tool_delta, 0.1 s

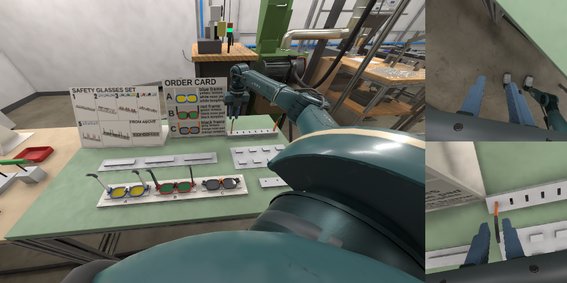R 105 385 617, -2 100 0, 99 2 10, 20. L -525 393 43, 0 100 1, 82 0 57, 32. Base. Head -40 42. Camera 525, 0 67 74, 100 0 0

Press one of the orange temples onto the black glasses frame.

R500501537500500501500 L500500500 B500500500
